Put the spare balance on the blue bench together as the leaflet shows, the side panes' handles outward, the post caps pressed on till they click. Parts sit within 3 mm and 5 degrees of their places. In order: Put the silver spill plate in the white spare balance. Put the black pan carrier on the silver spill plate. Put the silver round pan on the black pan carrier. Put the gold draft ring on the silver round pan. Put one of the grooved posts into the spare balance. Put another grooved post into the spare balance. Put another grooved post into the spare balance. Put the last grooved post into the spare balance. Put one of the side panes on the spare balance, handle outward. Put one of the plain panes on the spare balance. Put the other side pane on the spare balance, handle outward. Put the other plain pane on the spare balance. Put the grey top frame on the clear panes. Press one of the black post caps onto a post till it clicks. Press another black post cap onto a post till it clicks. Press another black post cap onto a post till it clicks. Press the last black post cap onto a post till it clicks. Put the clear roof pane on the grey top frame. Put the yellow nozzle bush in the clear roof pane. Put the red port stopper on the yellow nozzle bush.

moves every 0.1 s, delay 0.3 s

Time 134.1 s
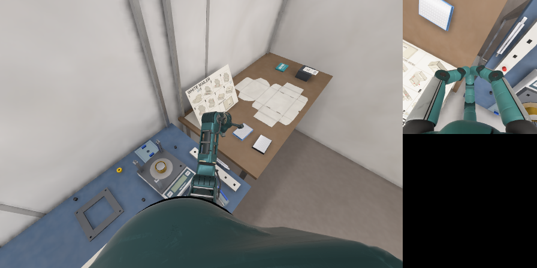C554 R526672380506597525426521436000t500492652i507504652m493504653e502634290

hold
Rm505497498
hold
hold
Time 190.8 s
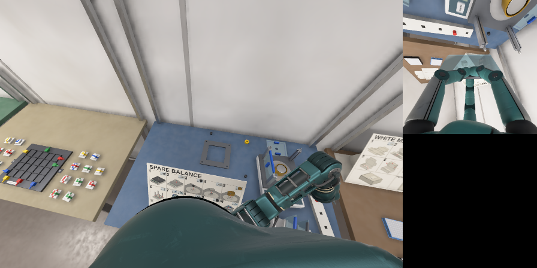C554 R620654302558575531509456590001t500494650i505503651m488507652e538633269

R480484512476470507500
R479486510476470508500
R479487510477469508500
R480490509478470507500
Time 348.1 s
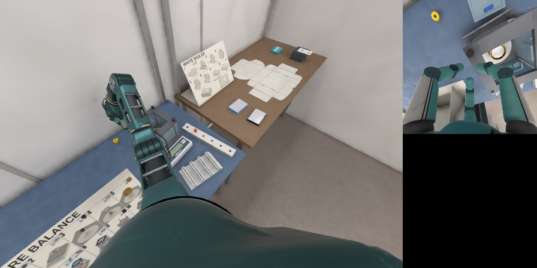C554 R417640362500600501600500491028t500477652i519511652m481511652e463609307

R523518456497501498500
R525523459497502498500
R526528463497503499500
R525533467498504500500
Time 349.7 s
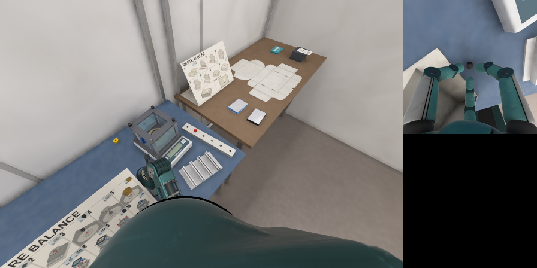C554 R447685309500600500598500478028t500477652i519511652m481511652e493648250

hold
R500506500
R500513499
R501514498
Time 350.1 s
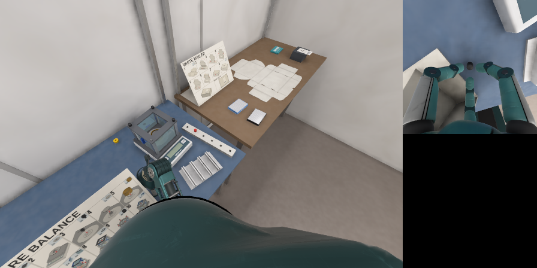C554 R447685309500600500598500478028t500477652i519511652m481511652e493648250

R501511499
R500507499
hold
R500500500
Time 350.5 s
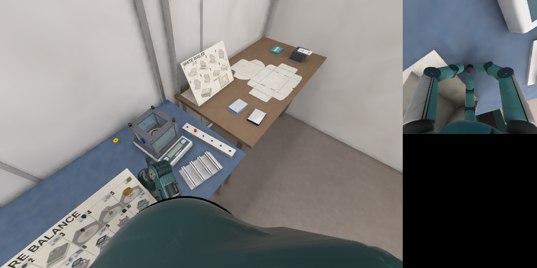C554 R447689309500600500598500478028t500477652i519511652m481511652e494648248

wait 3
Rt500505500i496498500m504498500
hold
Rt500505500i496498500m504497500
Rt500505500i496498500m505497500
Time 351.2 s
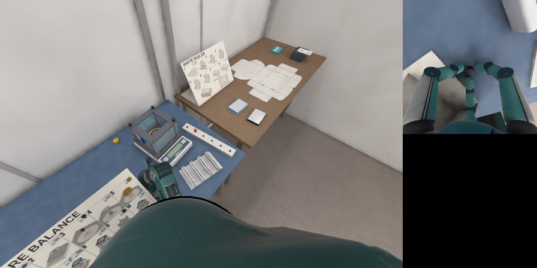C554 R447691308500600500598500478028t500477652i519511652m481511652e494648248

Rt500505500i496498500
Rt500505500i496498500m505497500
Rt500501500i499500500m501499500
Rt500506497i492495495m508495495
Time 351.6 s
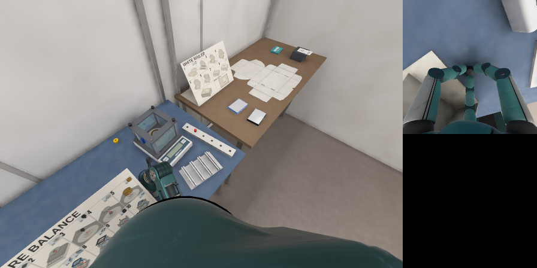C554 R447691309500600500598500478017t500484652i515509652m485508653e494648248

Rt500512493i484491490m516491489
Rt500516491i480488487m520488486
hold
Rt500514492m518489488
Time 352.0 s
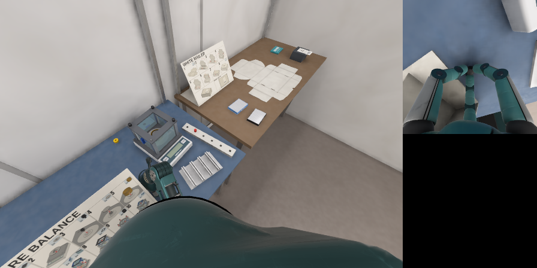C554 R447691309500600500598500478013t500486653i513508653m488507653e494648248

hold
hold
R500491501
R500480503
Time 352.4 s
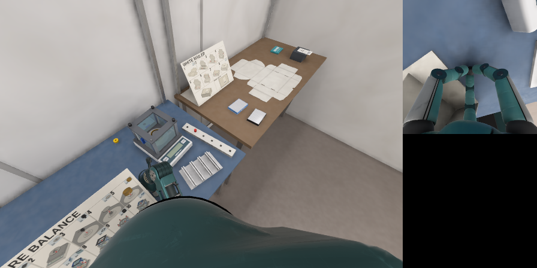C554 R447691309500600500598500478010t500487652i513507652m489506652e494648248

R499469509500501500500
R499462516500502500500
R498458522500503500500
R497457526500503500500
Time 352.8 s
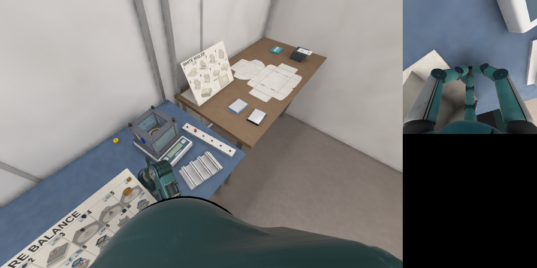C554 R447687309500600500598500478010t500487652i513507652m489506652e493648249

R496458528500503500500
R496459529500503500500
R496460529500504500500
R497460530500504500500
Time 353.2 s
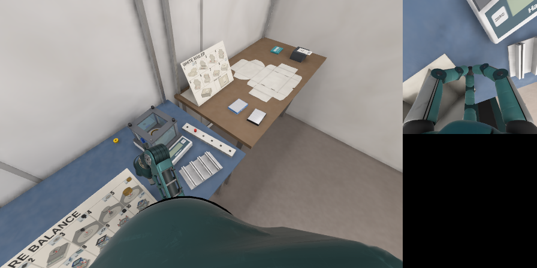C554 R446669318500600500597500474010t500488652i513507652m489506652e488646262

R497462532500504500500
R496464534500503500500
R495468536500503499500
R495474537501503499500
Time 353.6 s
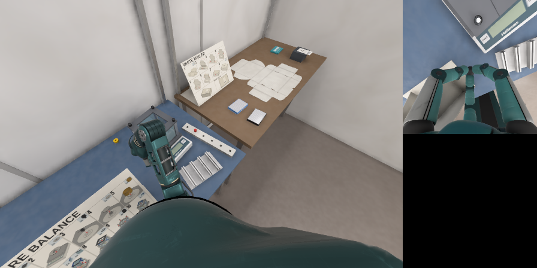C554 R445652330499600501595501469010t500488652i513507652m489506652e481639279

R496491528501502500500
R498506517
R500509507
hold
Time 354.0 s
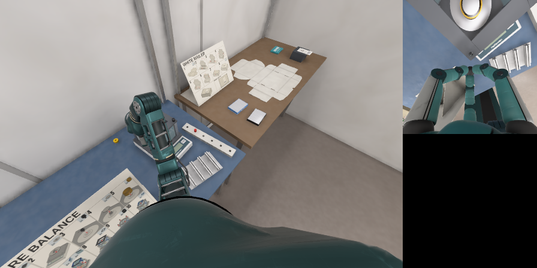C554 R443638345500600500593500464010t500488652i513507652m489506652e476628295

hold
hold
hold
R499505500
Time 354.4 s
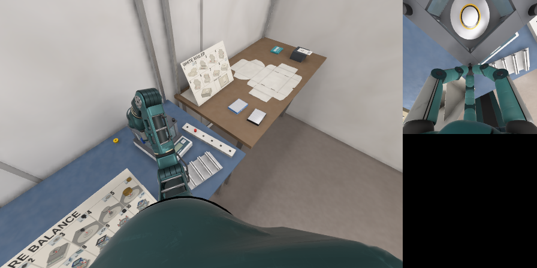C554 R442640350500600501593500464010t500488652i513507652m489506652e476627297

R500509500i480488487m518491489
R500508500
R500504500
R500504500500500499500m519491489
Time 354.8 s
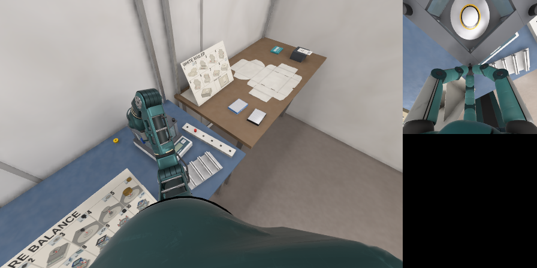C554 R442641350500600501593501464010t500488652i513507652m489506652e476627296

R500504500
R500503500
Rm519491489
Rm519491489
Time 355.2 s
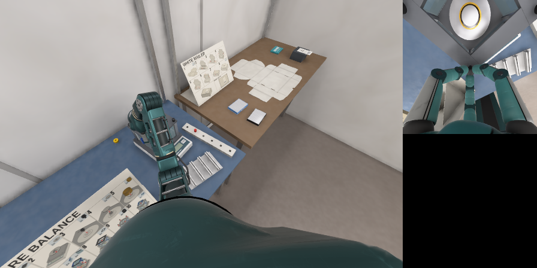C554 R442644350500600501593500464010t500488652i513507652m489506652e477628295

Rm519491489
Rm519491489
R500502500m519491489
R500504500m519491489
R500506500m519491489
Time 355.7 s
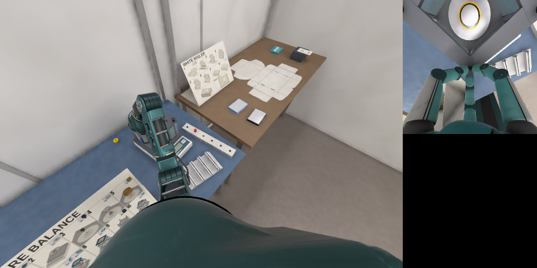C554 R442645350501600501593500464010t500488652i512507652m489506652e477628295

R500507500m519491489
R500508500m519491489
R500511500499500500500m519491489
R500513500m519491489
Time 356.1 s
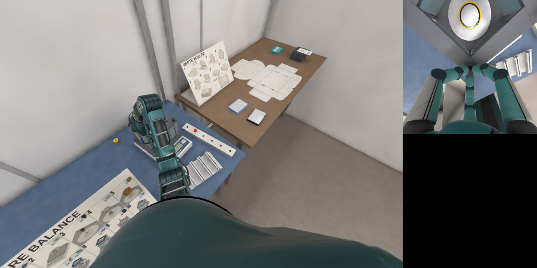C554 R442646350501600501593500464010t500488651i512507652m489506652e477629295

R500514500i481489488m519491489
Rm519489488
hold
R500507501
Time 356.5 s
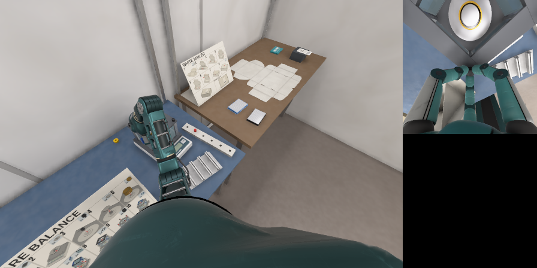C554 R442647351500600502593501464010t500488651i512507651m489506652e477629295

R500503501
R500498501
R500494500
R500492500
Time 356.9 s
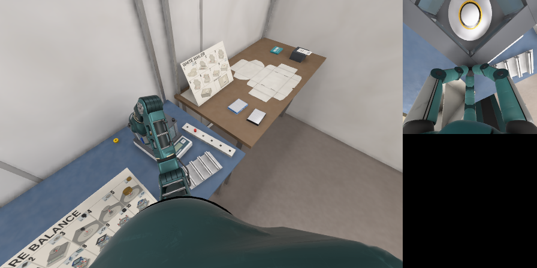C554 R442647350500600501593500464010t500488651i513507651m489506651e477629295

R500492500
R500494500
hold
R500498499
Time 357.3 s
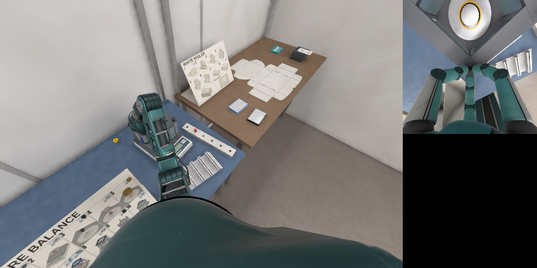C554 R442645350501600500593500464010t500487651i513507652m489506651e477628295

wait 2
R500500499
R500503499
R501505499
R500505500
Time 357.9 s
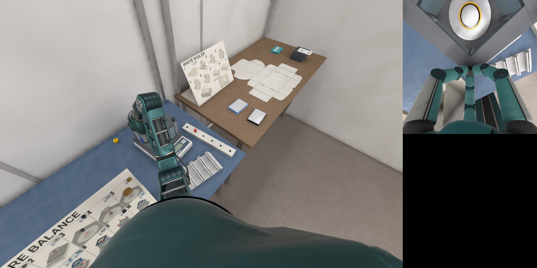C554 R442644350501600500593500464010t500487651i513507652m489506651e477628295

hold
R500500500
hold
hold
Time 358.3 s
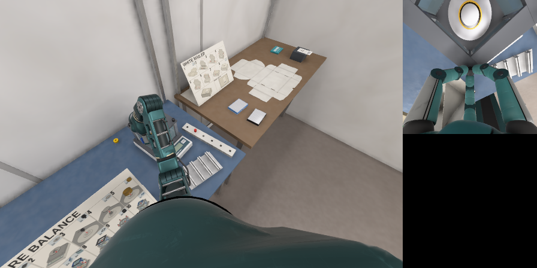C554 R442646350500600501593500464010t500487651i513507652m489506651e477629294

Rt500507497i490494495m510494495
Rt500499500i499500500m501500500
Ri501500500m499500500
Rt500499500i501501500m499501500
Rt500499499i501501499m499501499
Rt500498499i502501499m498501499
Rt500494500i506503500m494504500
Rt500494501i505503501m494504501
Ri503502501
hold
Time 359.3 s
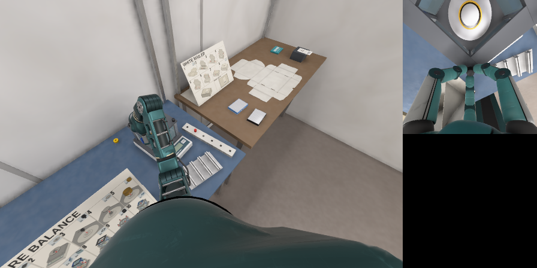C554 R442646350500600501593500464016t500484651i515509651m487508652e477629294

R500496500t500499500
R500487500
R500485500
R500492500
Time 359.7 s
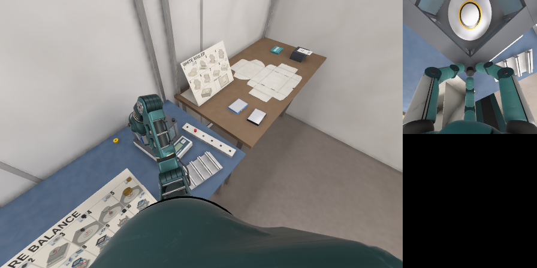C554 R442646350500600501593500464027t500479652i519511652m481511652e477629294

R500498500
hold
hold
hold
